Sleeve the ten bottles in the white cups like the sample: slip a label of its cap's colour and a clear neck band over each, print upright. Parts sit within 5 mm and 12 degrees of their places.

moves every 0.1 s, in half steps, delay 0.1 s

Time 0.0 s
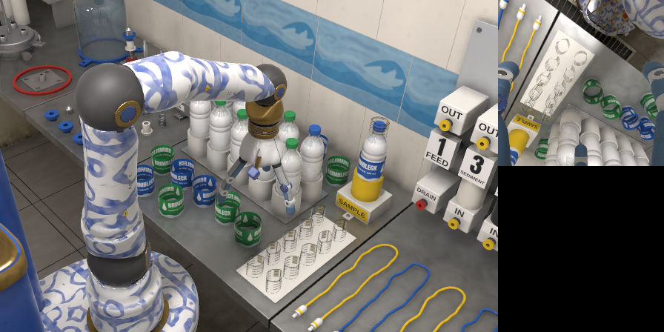C539 R514693469500600501426500567142t500418647i571541647m429541647e456607416

hold
R500494500
R500480500e500482500
R500464500e500464500
R500454500e500456500
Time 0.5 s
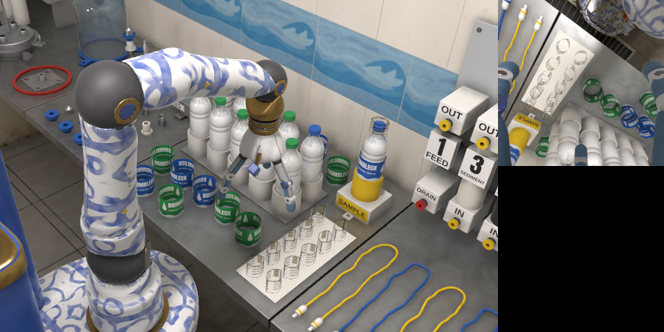C539 R514688469500600501426500567142t500418647i571541647m429541647e456604416

R500452500e499458498
R500456500e500458500
R500470500e500458504
R500486500e500474504
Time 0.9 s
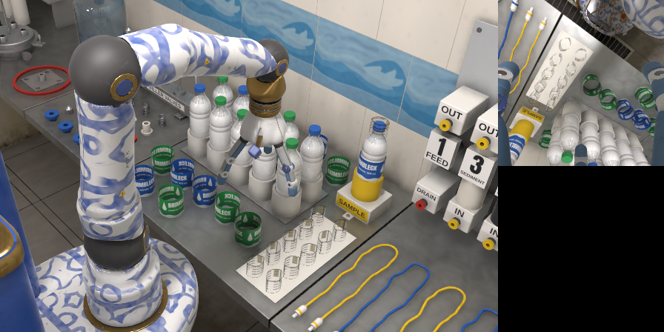C539 R514679469500600501426500567142t500418647i571541647m429541647e456594416

hold
hold
hold
R500498500
hold
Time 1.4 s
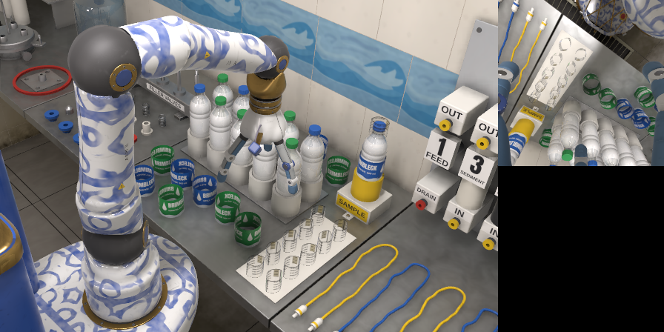C539 R514679469500600501426500567142t500418647i571541647m429541647e456593416

B506504496
B516510488
B526516481
B530519479
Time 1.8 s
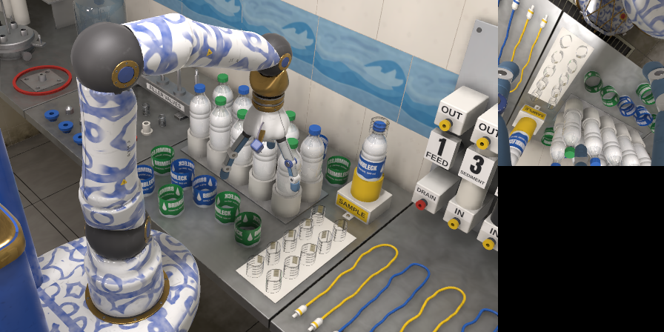C539 R517679474500600501428500569142t500418647i571541647m429541647e458593423

B527518480
B518512486
B508505494
hold
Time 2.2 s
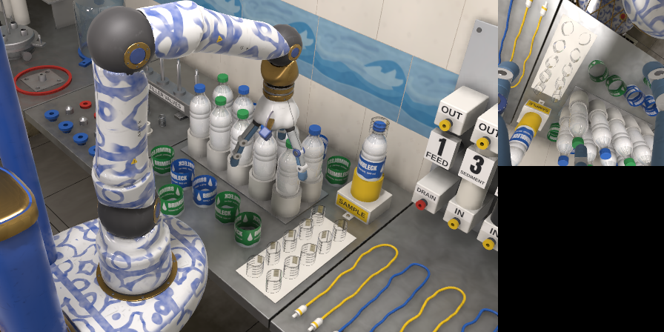C539 R521679479501600501431500572142t500418647i571541647m429541647e460593432

hold
hold
hold
hold
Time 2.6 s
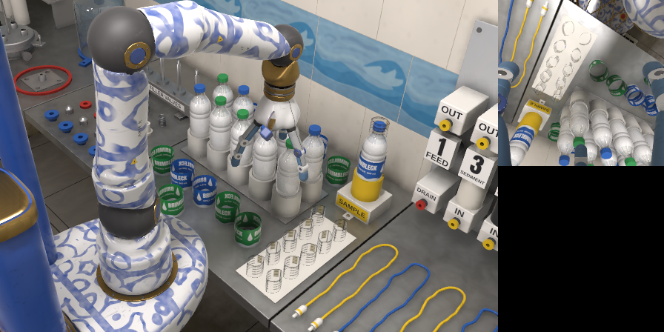C539 R521679480501600501431500572142t500418647i571541647m429541647e460593432

R518500525500504500500t500503500i497499500m503498500
R532498548500512500500t500509500i493496500m507496500
R542502566502524499500t500512500i490494500m510494500
R547506572504532498500t500510500i491494500m509495500
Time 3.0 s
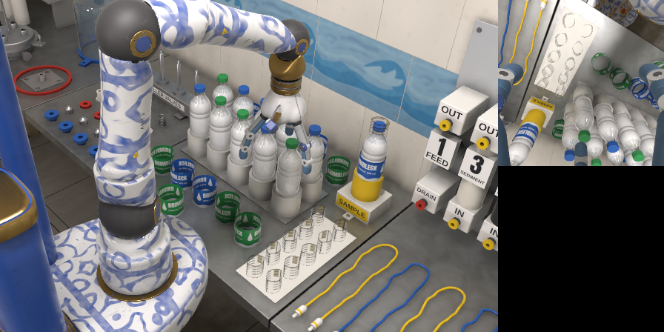C539 R527678488501600501438500578130t500427647i563537647m437537647e462594445

R550510573505536497500t500507500i491495500m509495500
R552514577505538497500t500505500i491495500m509495500
R550514578505538497500t500505500i491495500m509495500
R549514576505538497500t500506500i492495500m508495500
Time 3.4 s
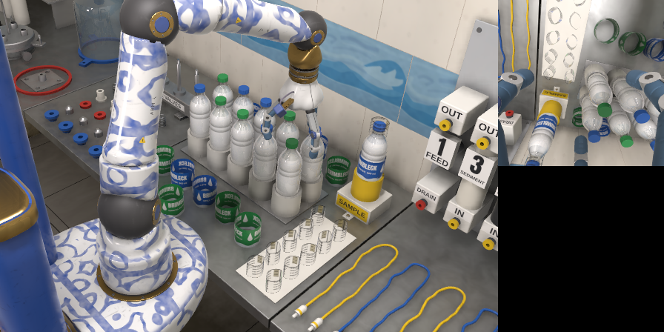C539 R538680505503600503462498592107t500436647i552530647m448530647e467600466

R550516573505538497500t500507500i497498500m503498500
R551516575505538497500t500508500i497498500m503498500e525540568
R552516577507538496500t500499500i496498500m504498500e527546565
R550516578508540498500t500507500i484491498m516491498e533548557
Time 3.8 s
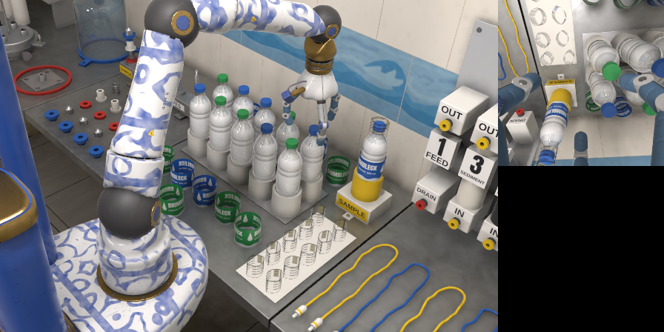C539 R548683521506600505489495599095t500443647i547527647m453527647e474609482

R551514575506538499500t500501500i499500500m500500499
R552516577506538499500t500507500i496498500m504498500
R549518576508538498500t500500499i507504500m493504500
R549520576508540498500m495503500
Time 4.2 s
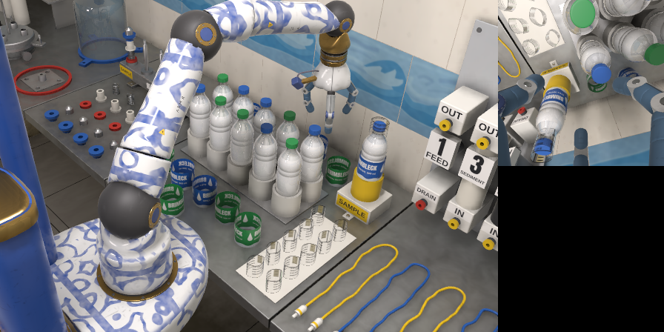C539 R559687537508599507518491598083t500448647i542524647m458524646e484623493

R550524573509538500500
R552532572511538499500
R546544566512532496500
R536556556511524494500
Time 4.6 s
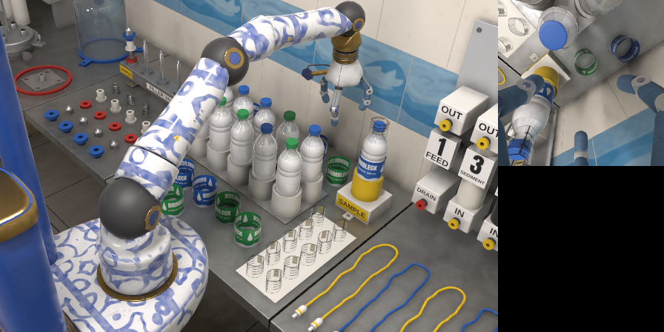C539 R569694552511599511543486589091t500446646i546527646m453527646e497639498

R525572539507514496500
R517588523503506501500
R510600510499502503500
R506604506497500504500e497542515
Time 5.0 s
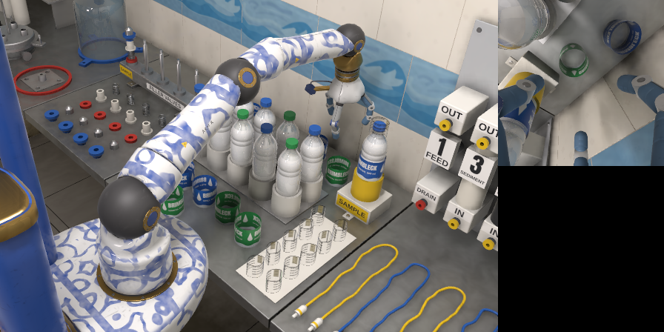C539 R572712557512599512548484586092t500446646i546527646m453527646e501650501

R502600504
R502586504
R503564501
R503544501
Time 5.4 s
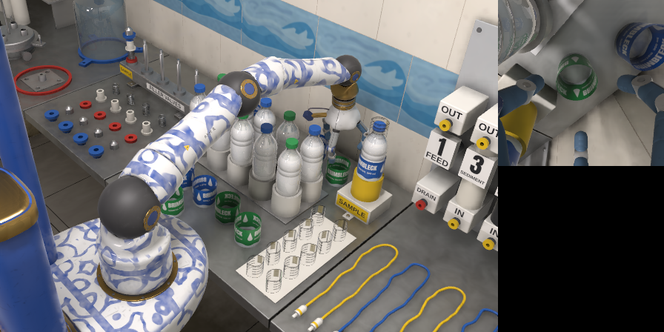C539 R572731557510599511548485586092t500446646i546527646m453527646e501658504

R502522504
R501508502
hold
hold
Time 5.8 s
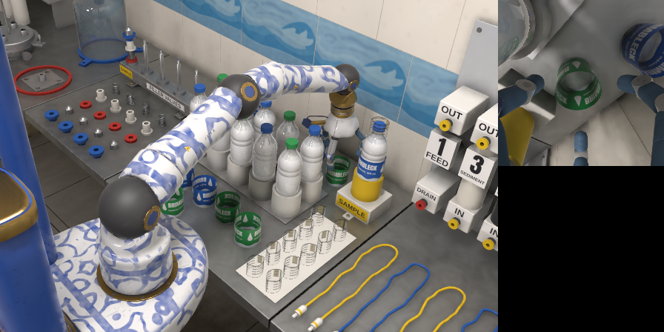C539 R572733557511599511548485586092t500446646i546527646m453527646e501659504

hold
hold
R504504503
R505504504
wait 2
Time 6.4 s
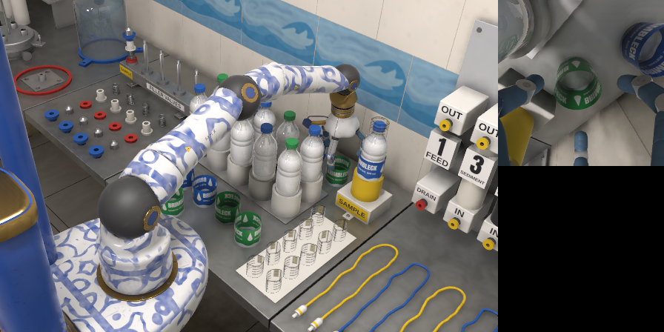C539 R573733558511599511548485586092t500446646i546527646m453527646e502660504

hold
R505512502t500506500i495497500m505497500
R509522500
R507534501t500506500
R504540503t500505500i496497500m505497500
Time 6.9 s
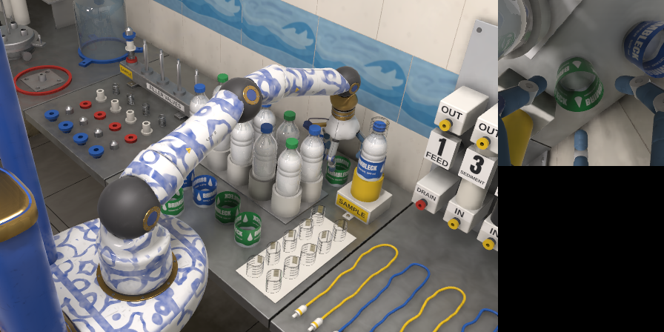C539 R574736557511599511548485586082t500451646i542525646m457525646e503662503

R502538504t500505500i496497500
R501530502t500505500i496498500m504498500
R501518502t500504500i496498500m504498500
Rt500504500i496498500m504498500
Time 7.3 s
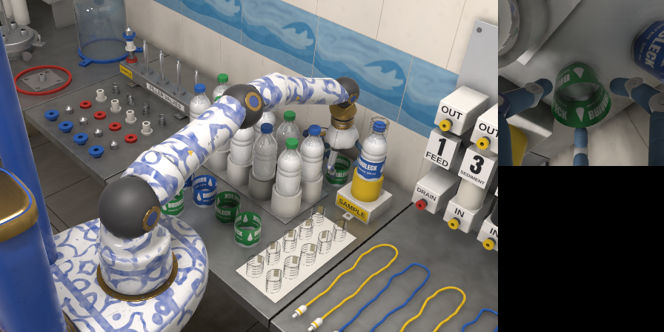C539 R574743557511599511548485586072t500457646i538522646m461522646e503665504

Rt500504500i496498500m504498500
Rt500504500i496498500m504498500
Rt500500501i499500500m501499500
Rt500501500i497498500m503498500
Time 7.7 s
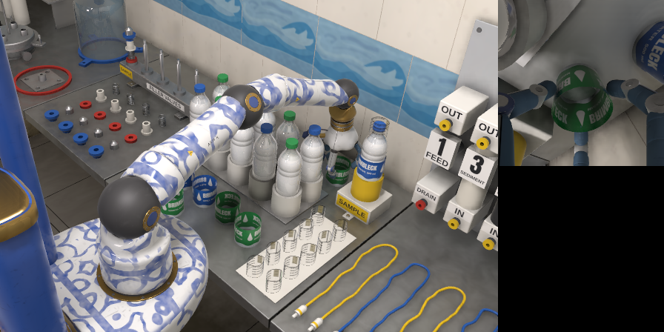C539 R574743558511599511548485586065t500460647i535521647m464521647e503665504

hold
R503498501
R504480503
R502454504i498499499m502499499
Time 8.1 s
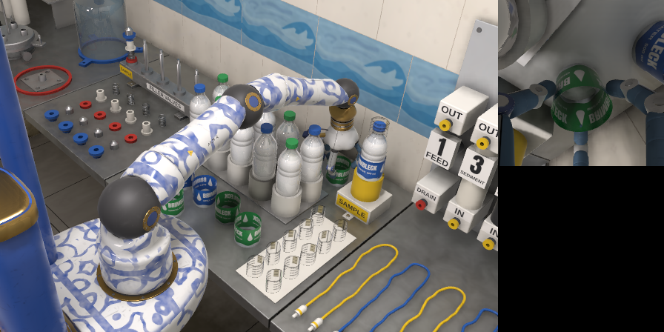C539 R574741558511599511548485586065t500460647i535520647m465520647e503664504

R502428504
R501408502
R500402500500504500500
R496398500500510500500
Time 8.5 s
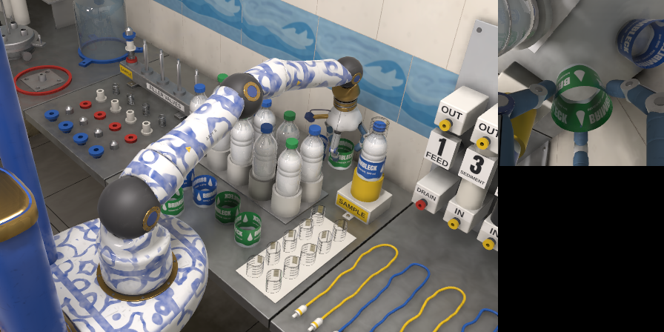C539 R573722557511599511549484586065t500460647i535520646m465520646e502655502

R489400497499512503500
R483402493497512504500e482458491
R477406487497514504500e477454494
R469406485496514505500
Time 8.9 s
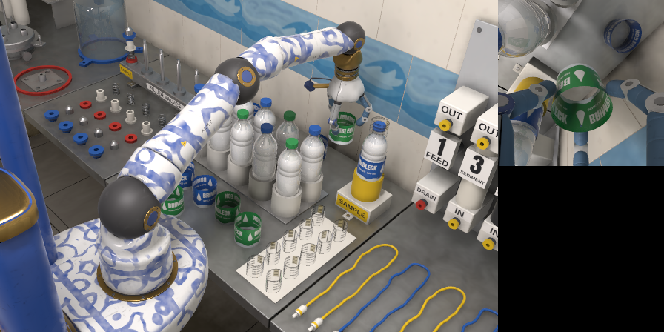C539 R569700555511599510558486580065t500460647i535520646m465520646e499645500

R463412477496514505500
R455418472496514505500
R446424463497514504500
R442432454496514502500
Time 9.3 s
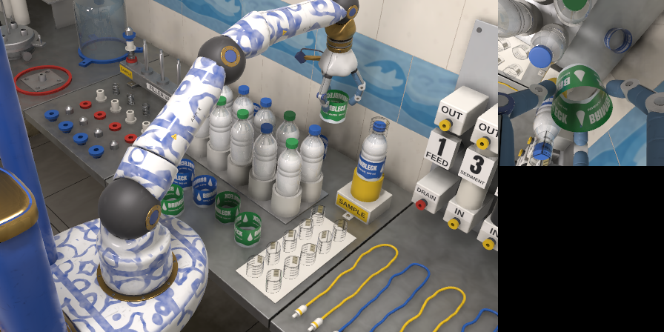C539 R559681548509599507567488574065t500460647i535520646m465520646e489631497

R435450446495514503500e415424477
R431470439496514505500e414430471
R430496433496514505500e413434460
R434520431495512503500e422442455
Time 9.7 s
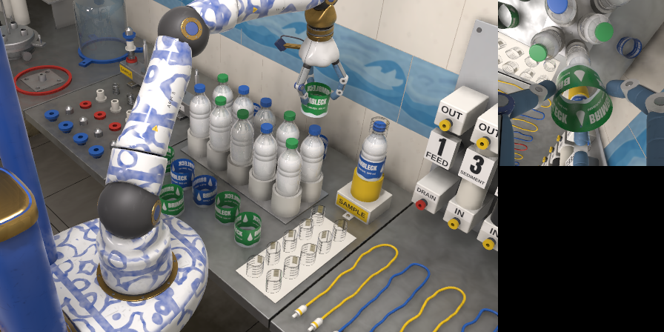C539 R545674535508600505574491566065t500460647i535520646m465520646e471615490

R447540442496508502500e438456460
R462554459
R480564479
R493566495
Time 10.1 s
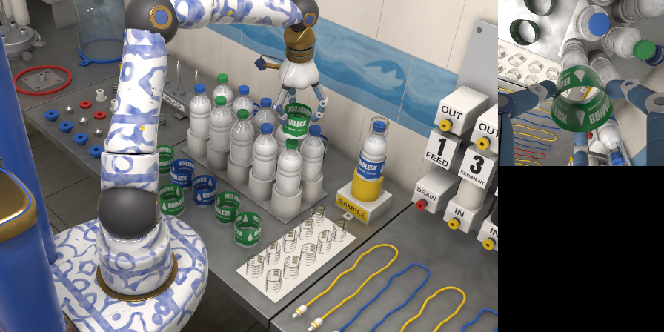C539 R536685525507600504577492564065t500460647i535520646m465520646e462609485

R500556500
R500540500
R500522500
hold
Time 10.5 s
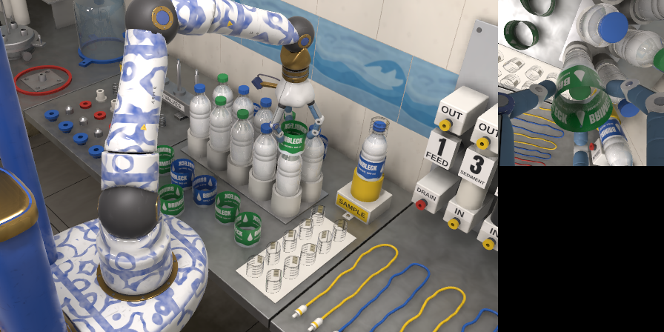C539 R535693525507600504577492564065t500460647i535520646m465520646e462610487

hold
hold
R503518505
R503540505
R502562504
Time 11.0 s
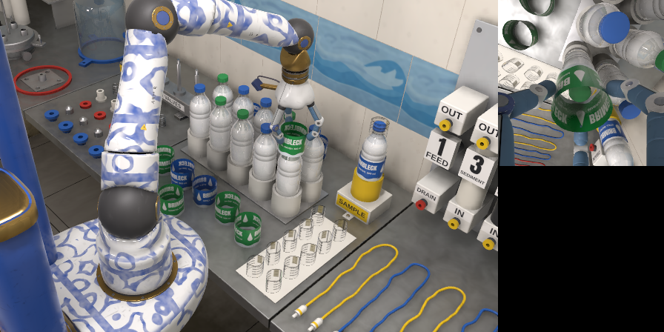C539 R536696525507600504577492564065t500460647i535520646m465520646e463611488

R501576502e502522526
R501584502
R501586502
R500572500
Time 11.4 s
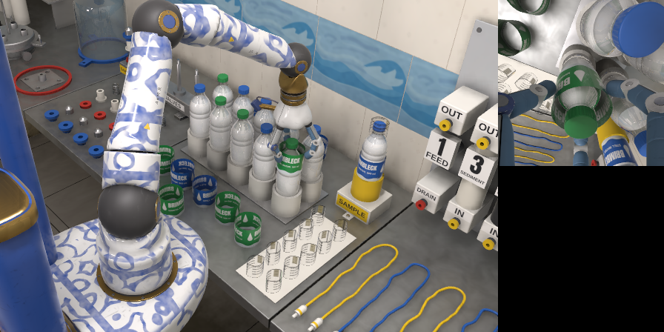C539 R536713525507600503577493564065t500460647i535520646m465520646e465617494

R500550500
R501526502
R503510501
Rt500502499
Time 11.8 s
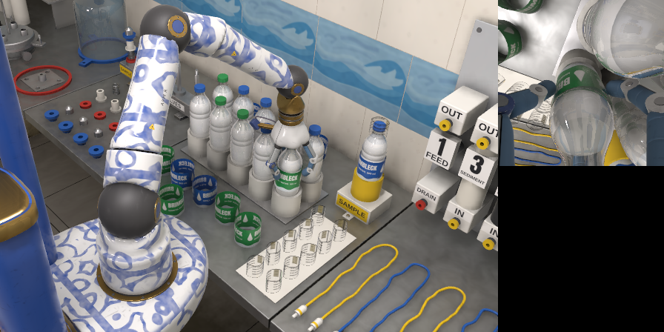C539 R536722525507600504577492564065t500460647i535520646m465520646e467620496

hold
Rt500502500i499499500m501499500
R502500504t500501500
R502498504t500499500i500501500m499500500
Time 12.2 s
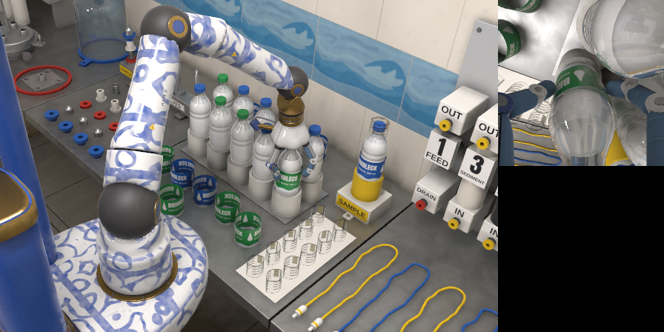C539 R536722525507600504577492564065t500459647i535520646m464520646e467619496

R501492502t500499500i501501500m499501500
R501484502t500498500i502502500m498502500
R501464502t500497500i503502500m498502500
R501444502498500501500t500494500i505503500m495503500
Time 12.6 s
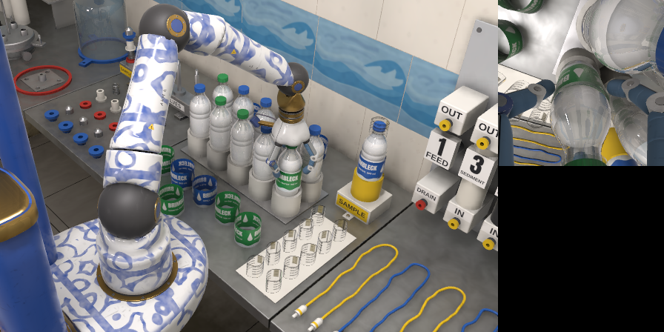C539 R536717525507600504577492564069t500457646i537521646m463522646e466617495

R494424497497500504500t500493500i506504500m494503500e478474475
R484414491497500506500
R471414484495500507500t500497500
R462422479495500507500
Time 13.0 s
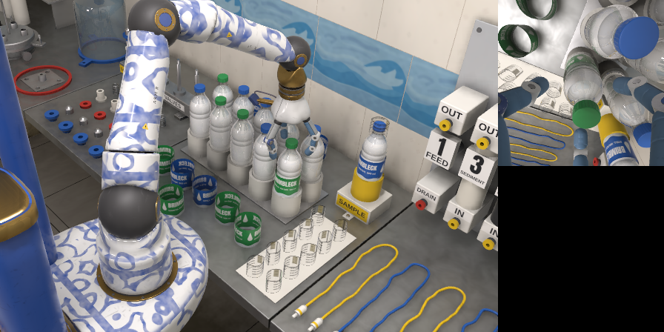C539 R532699523504600502577496564082t500451646i542525646m457524646e461611487

R463440481497500506500
R471456484497500506500
R485476490
hold
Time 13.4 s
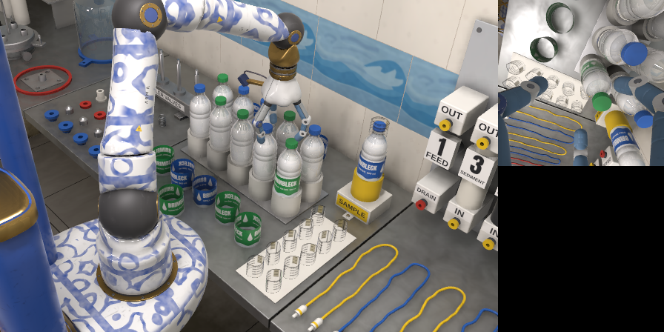C539 R525688519500600500577500564083t500450647i543525646m457524646e458605480

R501502502
hold
hold
B500506500
B501517500
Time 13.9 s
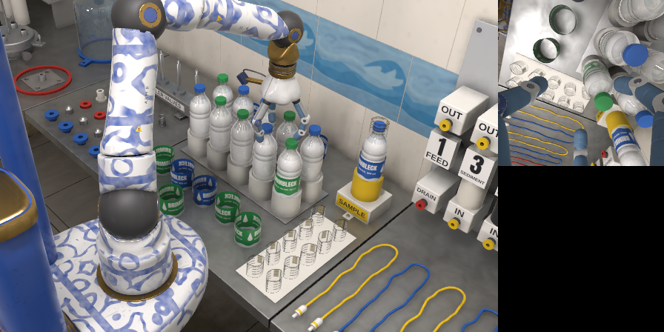C539 R525688519500600500577500564083t500450647i543525646m457524646e457605481

B502528500
B503536500
B503542499
B503544499
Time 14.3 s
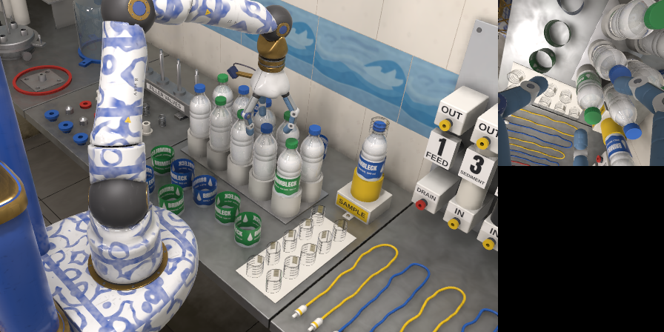C539 R516688529500600500577500564083t500450647i543525646m457524646e448605492

B502543499
B502536500
B501529499
B501519499
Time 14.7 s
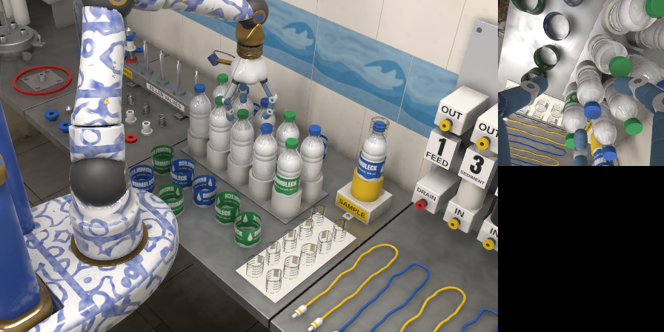C539 R505688542500600500577500564083t500450647i543525646m457524646e438606505

hold
hold
hold
hold
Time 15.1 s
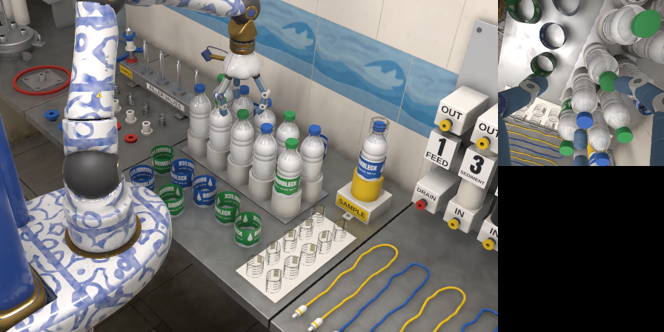C539 R504688544500600500577500563083t500450647i543525646m457524646e436606506

hold
hold
hold
R492486498
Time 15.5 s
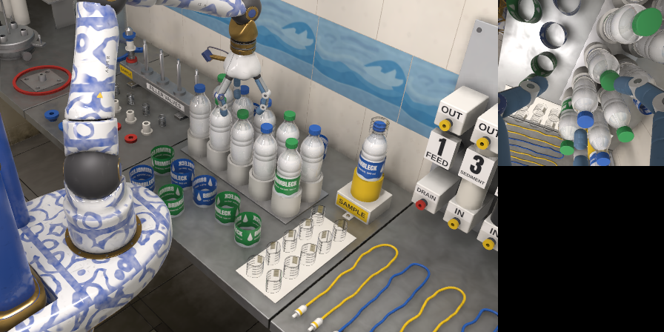C539 R503688544500600500577500563083t500450647i543525646m457524646e436606506

R481472490500498500500
R461478478500496500500
R448500471500494500500
R439530467500492500500
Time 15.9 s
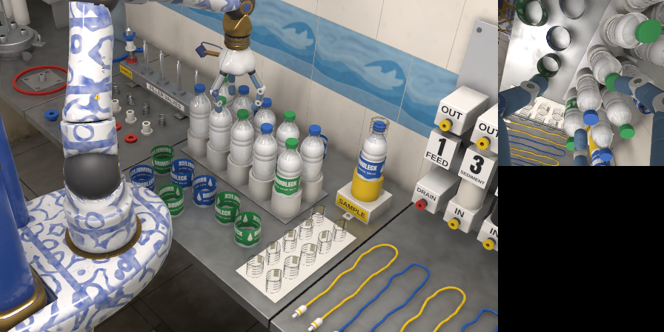C539 R497684541500600500576500565083t500450647i543525646m457524646e432600496

R438556465498492501500
R448578471498492501500e489490470
R463592481498492501500e489502506
R478600489500490500500e494512535
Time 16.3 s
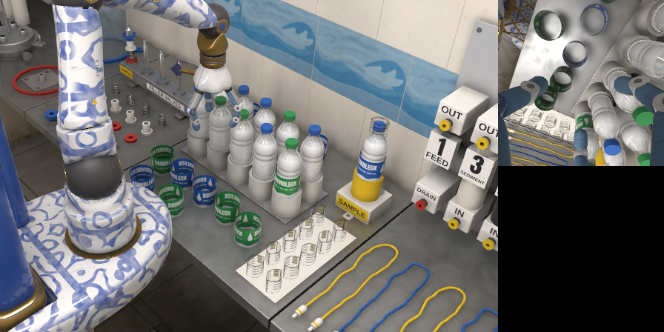C539 R485698534500600500572500570083t500450647i543525646m457524646e430598490

R489604492500490500500
R493606495500492500500
R496604497501492502500
R499594498501494502500
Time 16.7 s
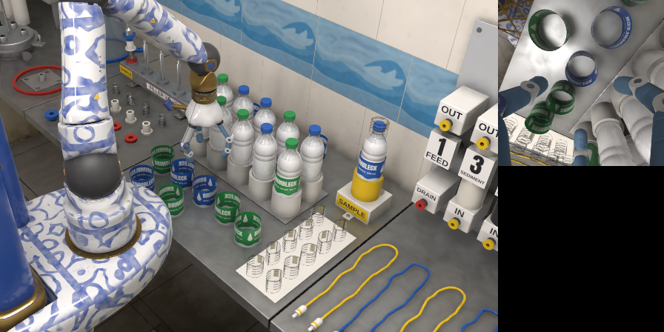C539 R481721532500600500567500574083t500450647i543525646m457524646e432604505

R502578499500496500500
R500558500502498499500
R500540500
R503520501
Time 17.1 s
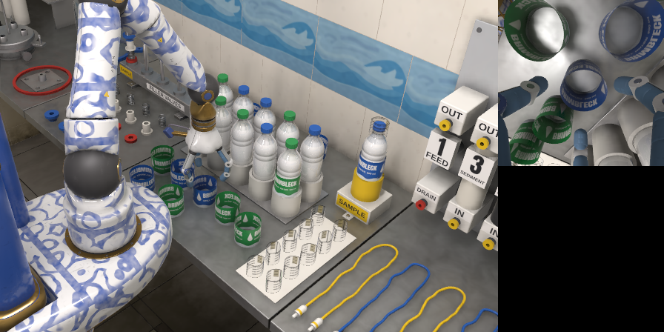C539 R481736532500600500565500576083t500450647i543525646m457524646e437610513

hold
hold
hold
R502512504t500503500i498498500m503499500
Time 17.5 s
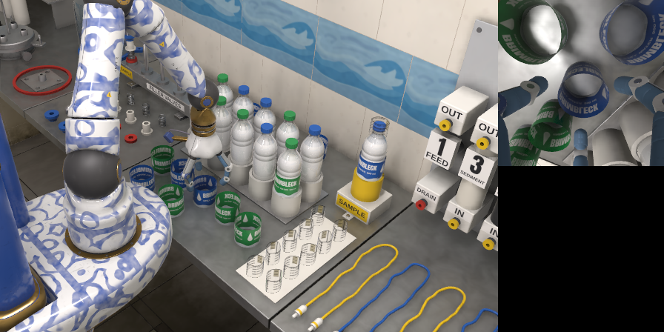C539 R481737532500600500565500576083t500450647i543525646m457524646e438610513

R502524504t500505500i496497500m505498500e503512514
R502526504t500505500i496497500
R501522502t500505500i496498500m504498500
R503514501t500505500i496498500m504497500
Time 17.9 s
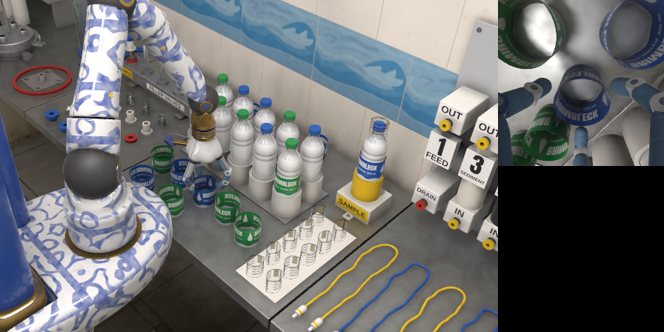C539 R481742532500600500565500576073t500456647i539522646m462522646e439613516

R503506501t500505500i496498500m504497500
Rt500505500i496498500m504498500
Rt500505500i496498500m504498500
Rt500501500i498499500m501499500
R501498502t500501500i497498500m503498500
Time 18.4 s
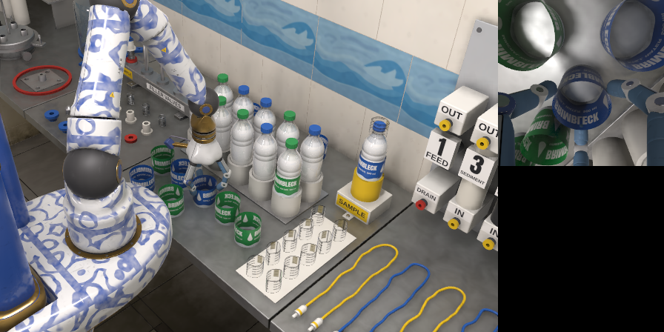C539 R481743532500600500565500576065t500461647i536521647m465520646e439613517

R501478502t500501499
R503454501
R504430503
R509412504498502501500
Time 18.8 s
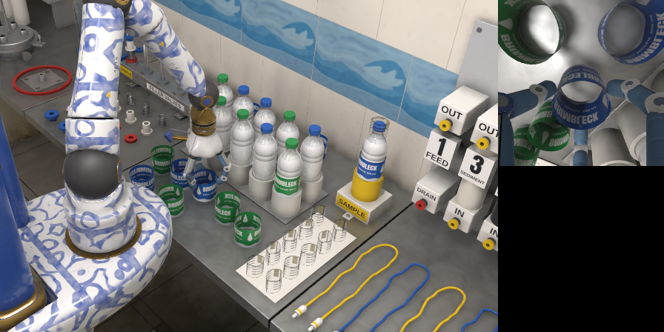C539 R482733532500600501565499576064t500460646i536520647m465520647e435608510

R514404504498504501500
R521402505500504500500e477466440
R529402507e484472445
R535404511498502501500
